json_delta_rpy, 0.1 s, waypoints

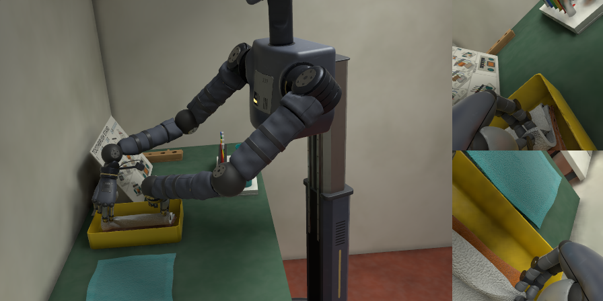R 613 -253 70, 14 -22 -96, 37 91 -15, 2, tips 17 40 124, 23 57 125, 6 56 125, -10 43 56, -22 42 51. L 438 -172 67, 1 -17 -99, 35 92 -16, 0, tips 16 -55 120, 23 -71 125, 7 -71 124, -10 -43 56, -22 -42 51. Base. Camera 745 1304 906, -33 -86 -38, -92 38 -7

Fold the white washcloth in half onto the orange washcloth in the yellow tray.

{"right": {"position": {"x": 4.9, "y": 12.6, "z": -12.8}, "rotation": {"roll": -0.5, "pitch": 0.1, "yaw": 0.1}, "grip": 0.01, "thumb": {"thumb_x": -0.1, "thumb_y": 19.2, "thumb_z": -8.1}, "index": {"index_x": -1.4, "index_y": -9.0, "index_z": -3.1}, "middle": {"middle_x": -0.2, "middle_y": -9.4, "middle_z": -4.2}, "ring": {"ring_x": -0.1, "ring_y": 0.3, "ring_z": -0.1}, "little": {"little_x": 0.5, "little_y": -0.3, "little_z": 0.2}}, "left": {"position": {"x": 4.3, "y": 13.1, "z": -12.6}, "grip": 0.00, "thumb": {"thumb_x": 1.3, "thumb_y": -8.6, "thumb_z": -5.0}, "index": {"index_x": -0.9, "index_y": 9.0, "index_z": -2.1}, "middle": {"middle_x": -0.4, "middle_y": 5.3, "middle_z": -1.5}, "ring": {"ring_x": -0.1, "ring_y": -0.2, "ring_z": -0.2}, "little": {"little_x": 0.4, "little_y": 0.3, "little_z": 0.3}}, "base": {"forward": -0.1, "left": 0.0, "turn_left": 0.0}}
